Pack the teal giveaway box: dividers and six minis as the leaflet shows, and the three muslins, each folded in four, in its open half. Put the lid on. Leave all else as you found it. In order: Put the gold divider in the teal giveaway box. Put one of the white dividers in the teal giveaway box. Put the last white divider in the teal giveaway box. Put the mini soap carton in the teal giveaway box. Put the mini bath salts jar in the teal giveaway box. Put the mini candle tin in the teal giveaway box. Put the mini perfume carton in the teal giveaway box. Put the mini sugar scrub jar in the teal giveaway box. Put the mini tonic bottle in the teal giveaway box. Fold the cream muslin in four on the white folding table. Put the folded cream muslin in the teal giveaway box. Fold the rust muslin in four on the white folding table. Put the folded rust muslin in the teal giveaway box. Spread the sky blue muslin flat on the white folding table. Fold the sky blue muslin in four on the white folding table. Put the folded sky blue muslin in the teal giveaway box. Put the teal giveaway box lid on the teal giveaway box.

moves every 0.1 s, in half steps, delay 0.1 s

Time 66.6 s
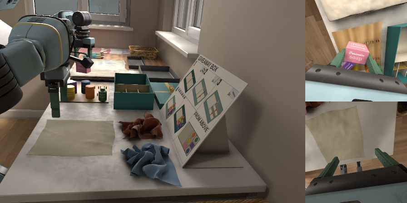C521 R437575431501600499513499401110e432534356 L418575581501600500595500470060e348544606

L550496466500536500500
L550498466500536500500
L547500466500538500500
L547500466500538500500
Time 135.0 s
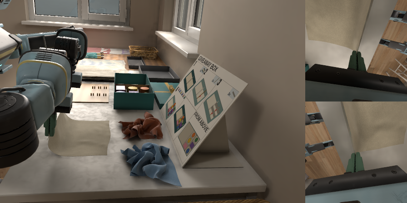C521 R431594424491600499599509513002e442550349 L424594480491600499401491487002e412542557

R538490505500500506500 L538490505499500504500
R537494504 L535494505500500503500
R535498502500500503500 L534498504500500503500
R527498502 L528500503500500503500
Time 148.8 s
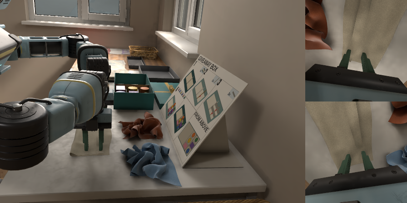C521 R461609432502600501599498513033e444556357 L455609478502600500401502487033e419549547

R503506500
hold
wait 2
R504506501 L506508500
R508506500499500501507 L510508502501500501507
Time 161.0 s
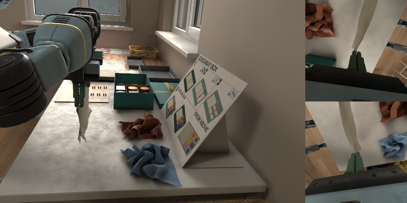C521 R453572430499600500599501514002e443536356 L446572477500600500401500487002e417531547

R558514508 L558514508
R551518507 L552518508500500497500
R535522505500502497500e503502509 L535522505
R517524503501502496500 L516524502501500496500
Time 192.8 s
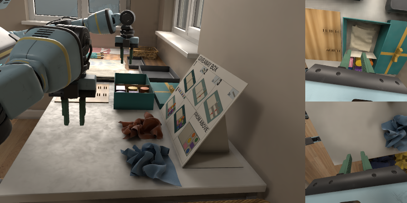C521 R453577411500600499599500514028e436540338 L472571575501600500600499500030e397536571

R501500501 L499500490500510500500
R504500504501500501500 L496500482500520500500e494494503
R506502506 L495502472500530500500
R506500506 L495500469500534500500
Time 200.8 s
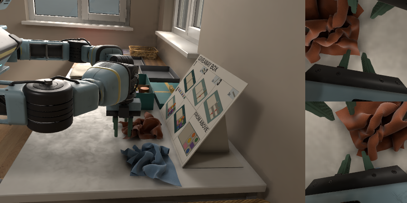C521 R482607453501600500599499513034e447553384 L475607480502599488401500487033e421554543

R503506500 L499504501
R504508501 L499506499
R506510500 L497508500
R506510500 L497508500
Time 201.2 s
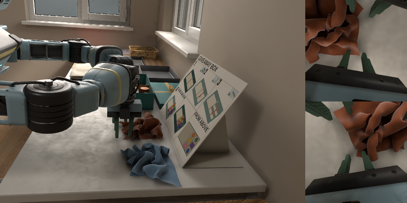C521 R483608453501600500599499513034e447553384 L475608480502599488401500487033e421554544

R504508499 L500508500
R503508500 L500506500
L500504500
R500506500 L500504500
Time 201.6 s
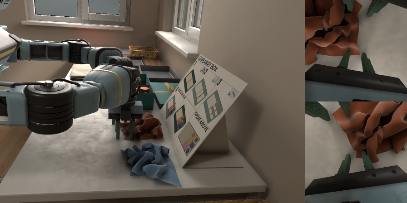C521 R483609453502600500599498513034e447554385 L475609480502599488401500487033e421555544

R500506500500500500500
hold
hold
R500506500500500500496 L501504501500500500496
hold
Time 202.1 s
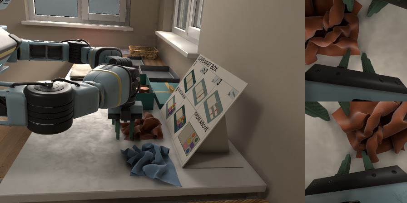C521 R483609453502600500599498513034e447554385 L475609480502599488401500487033e421555544

R499506499501500501496 L500504500499500501496
L500504500499500501496
R499506499500500503496
L500504500500500500496
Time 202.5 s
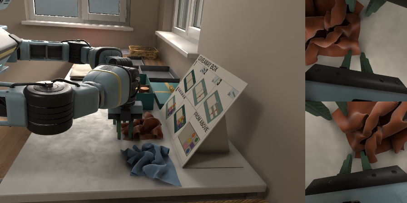C521 R483609453503600501599497513026e447554384 L475609480502599487401500487025e421555544

R500506500499500501496
L500504500501500501496
R497506500500500500496
L499504501500500500496
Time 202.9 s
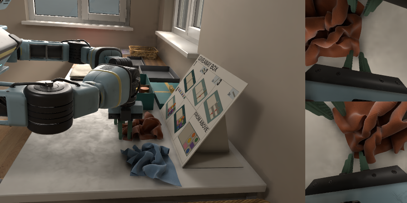C521 R483609453502600500599498513018e447554385 L475609480502599488401501487018e421555544

R499506499500500503496
R500506500500500503500 L500504500499500501496
R500506500501500501497
R500506500500500500500 L500504500501500501497
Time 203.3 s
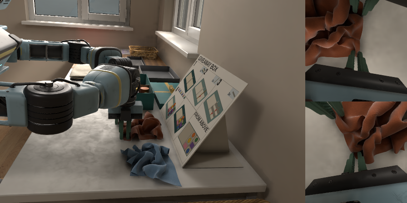C521 R483609453502600500599498513011e447554384 L475609480502599487401501487010e421555544

R499508499500500500497
L500504500500500500497
hold
hold
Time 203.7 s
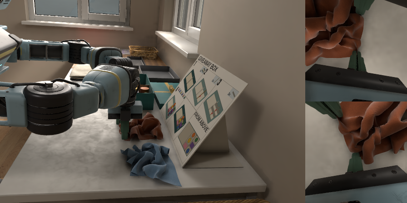C521 R483609453503600501599497513000e447554384 L475609480502599488401501487001e421555544

hold
hold
L500504500500500500505
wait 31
R499504499500500503500 L500500500
R499500499 L499496501
R497492497503500503500 L499490501499500501500
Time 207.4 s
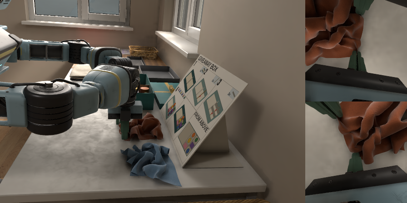C521 R483609453502600501599498513000e447554384 L475609480502599488401501487002e421555544

R494484497504500504500 L499482501
R494476494506500503500 L497476503499500501500
R493474493506500503500 L494474506
R490472490508500503500 L493472507496500501500
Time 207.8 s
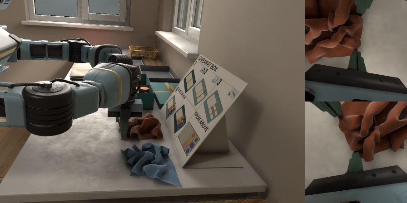C521 R483607452500600503599500513000e447554382 L474606480502599487401500487002e421554545

R489470488508500503500e499488470 L493472507494500500500
R486468486510500502500e499484465 L490470507494500500500
R485466484510500502500 L489468508494500500500
R486468483510500502500 L490468510494500500500e488484520
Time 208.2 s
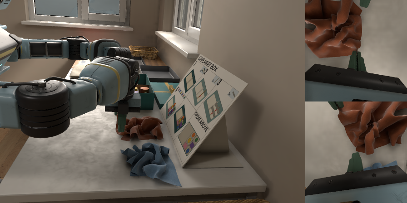C521 R480600450498600510599501513000e447551376 L472600482502599484401499487002e419552548

R489472486510500502500 L491470508494500500500
R490480490 L493480507
R494488494504500501500 L494488503
R497494497
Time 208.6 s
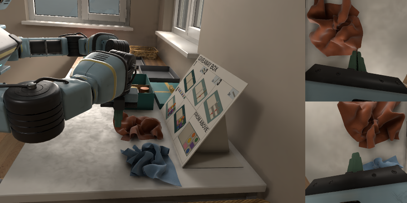C521 R477594447497599516599500513000e447550369 L470594484502598480401499487002e417549551

L499498501
R500500500
hold
hold
R503504503497502500506
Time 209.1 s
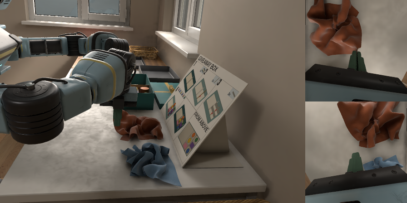C521 R477593446497598517599501513000e447550368 L470593484502598480401499487002e417549552

R504508507494508500512
R507516513492516500500
R511522517489524500509
R515528519487528498500
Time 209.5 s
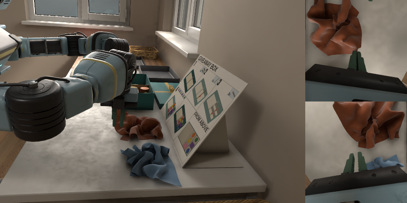C521 R478595448498599514600501507012e447550371 L470593484502598480401499487002e417549552

R515528519486528500504
R512528516489524500500
R510526513492520500500
R510524507492514500500
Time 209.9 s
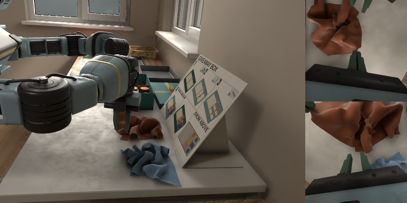C521 R481601452500600505599500487025e448551380 L470593484502598480401499487002e417549552

R508522506494508500500
R507522502496504501500
R508518500
R508512500500502500500
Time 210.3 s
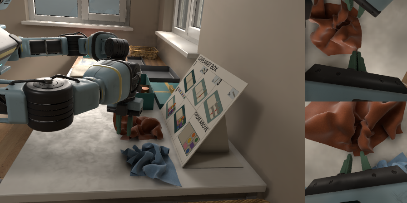C521 R483606453500600500598500480025e447553385 L470593484502598480401499487002e417549552

R506510500
R504508499
hold
hold
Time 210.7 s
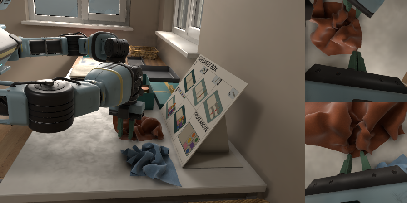C521 R484608453500600500598500479025e447554385 L470593484502598480401499487002e417549552

hold
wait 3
R501502501
hold
R500504500
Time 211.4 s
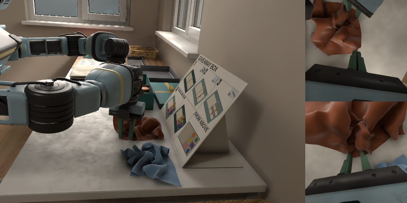C521 R484608453500600500598500479025e447554385 L470593484502598480401499487002e417549552

R499506501
R499506501
R500506503
hold
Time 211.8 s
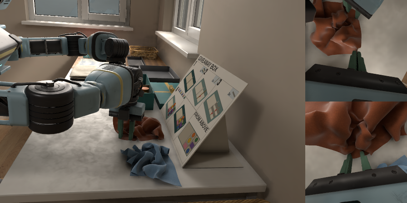C521 R484609453500600500598500479025e447555386 L470593484502598480401499487002e417549552

hold
R500506500
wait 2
R500504500500500500496
hold
R499504501499500501496
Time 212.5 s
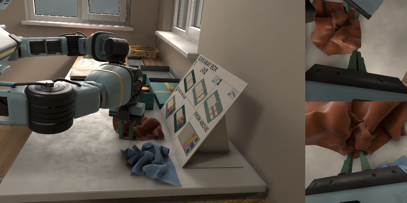C521 R485609453501600500598499479021e447555386 L470593484502598480401499487002e417549552

hold
R497504500499500501496
hold
R499504499501500501496
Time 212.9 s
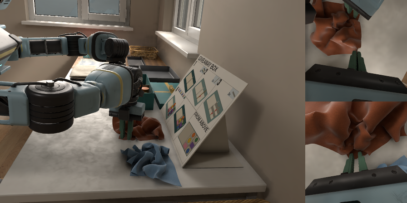C521 R484609453501600499598499479013e447555386 L470593484502598480401499487002e417549552

hold
R500504500500500500497
hold
R499504499499500501497
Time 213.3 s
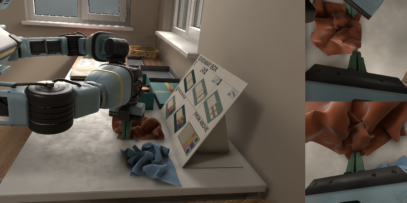C521 R485609453501600500598499479002e447555386 L470593484502598480401499487002e417549552

hold
hold
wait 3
R499502501
R497500500501500501510
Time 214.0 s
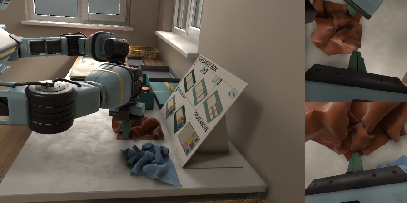C521 R485609453501600500598499479000e447555386 L470593484502598480401499487002e417549552

R496496499501500501509
R496492499499500501525e499488496
R494492500
R494494500500500500519
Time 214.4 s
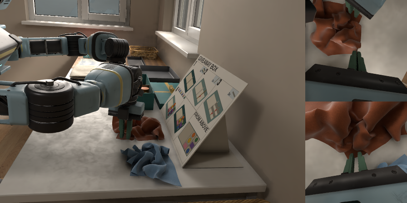C521 R484608453500600500598500479012e447554385 L470593484502598480401499487002e417549552

R496496499
R497496500
hold
hold
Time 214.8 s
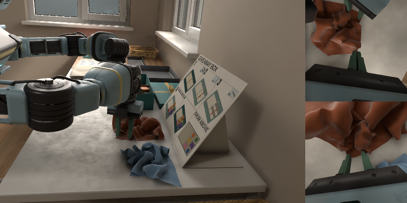C521 R483607453500600500598500479031e447553385 L470593484502598480401499487002e417549552

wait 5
R500502500
R497502500500500500497
R494504503
R494506503
R494508503
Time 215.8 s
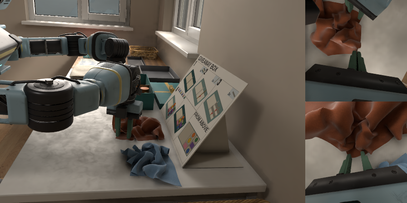C521 R482608453500600500598500479028e447553385 L470593484502598480401499487002e417549552

R496508501
R497508500
R499508501
R499508501
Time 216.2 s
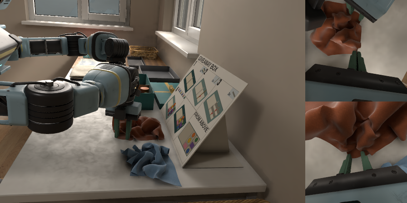C521 R481609454500600500598500479028e447554385 L470593484502598480401499487002e417549552

R500508500500500500500
hold
hold
R499508499500500500494
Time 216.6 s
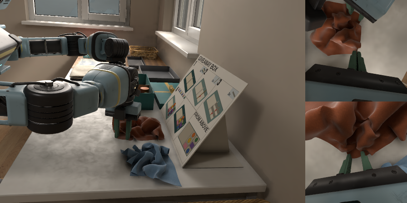C521 R481609454501600500598499479028e447554385 L470593484502598480401499487002e417549552

hold
R499508501499500501494
hold
R499508499500500503494
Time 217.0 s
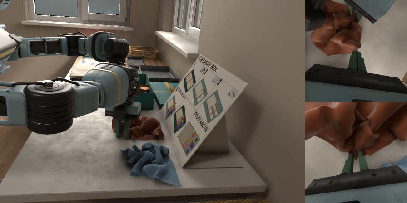C521 R481609454501600500598499478016e447554385 L470593484502598480401499487002e417549552

R499508499
R499508499499500501497
hold
R499508499499500501497
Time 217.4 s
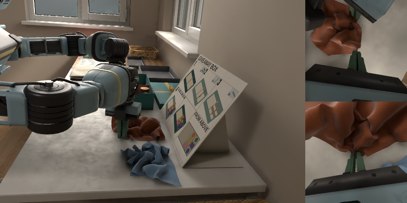C521 R481609454501600500598499478006e447554385 L470593484502598480401499487002e417549552

hold
hold
hold
R500508500500498500497
hold
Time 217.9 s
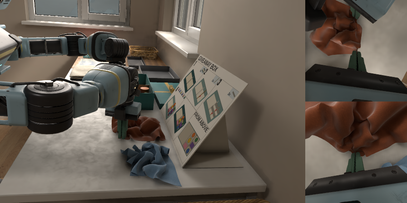C521 R481609454501600500598499478002e447554385 L470593484502598480401499487002e417549552

hold
R497504497501498501504
R497496494501496501500 L503500500499500499500
R496484490506492500500
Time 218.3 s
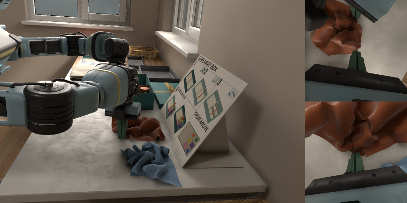C521 R481609454501600501598500480002e447554384 L470593484502598480401499487002e417549552

R492470489507488499500 L500498500
R489462486508484500500 L497496500
R488458484508484500500 L497494500
R488456481510484499500 L496490501499500499500
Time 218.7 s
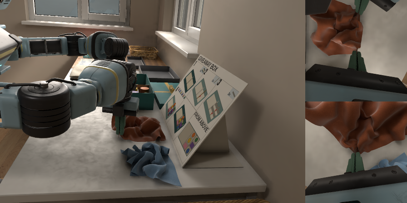C521 R479603451500600506599500489002e448553379 L470592484503598479401500487002e416549552

R485454478510482499500e495480455 L493484501
R479452476510482502500e495478457 L487476504497500500500
R476450475510484502500 L483470502
R475448474510484502500 L480468502
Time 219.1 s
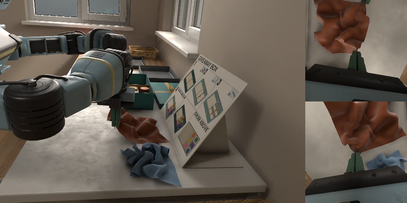C521 R475593446499599514600500502002e447549369 L468588484503598478401500487002e415548554

R472448474510484502500 L479464504499500501500
R469448474508488500500 L474460505
R467448477506492500500 L469458502
R464450479504494501500 L463456502497500500500
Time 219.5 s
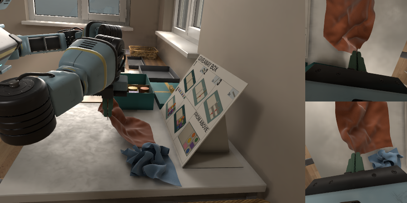C521 R469582441498598520599500512002e445546360 L463580485503597477401500487002e413545556

R462452481 L460454502e483478519
R461450482503500500500e489472474 L459454503e483472517
R461450482 L458452502
R459452484503500500500 L458450499
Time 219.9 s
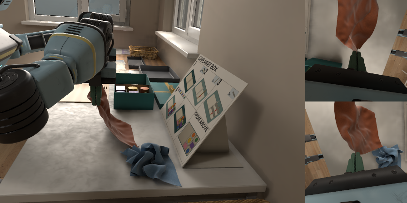C521 R461571437498597523599499513002e443542354 L454570486503597476401500486002e410540559

R461458485 L458456499499500501500
R462458487 L460458499
R461460488 L459460501
R459462489 L459462498
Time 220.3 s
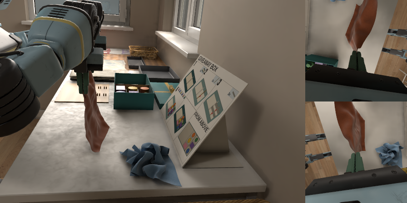C521 R452562433497597523599500513002e441537350 L445561485503597476401500486002e407535562

R461462488 L460464499
R462466489 L460466499
R466468491e490476490 L465468498
R475476494 L473476498
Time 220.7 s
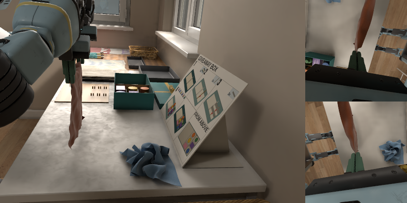C521 R444554431497597524599500513002e439533348 L437553485503597475401500486002e405532563

R483484497 L484484498
R493494498 L494494500
hold
L500500500
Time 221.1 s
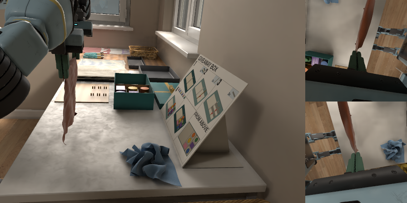C521 R441551430497597523599500513002e438530348 L434550485503597476401500487002e404529563

hold
hold
hold
hold
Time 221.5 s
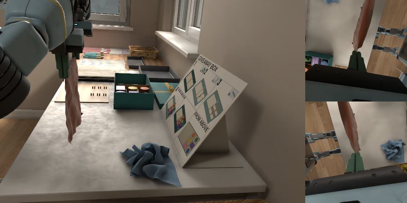C521 R441551430497597524599500513002e438530348 L434550485503597476401500487002e404529563

hold
hold
hold
hold
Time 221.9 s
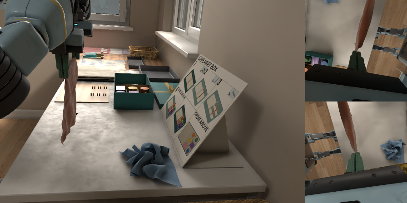C521 R441551430497597524599500513002e438530348 L434550485503597476401500487002e404529563

hold
hold
hold
hold
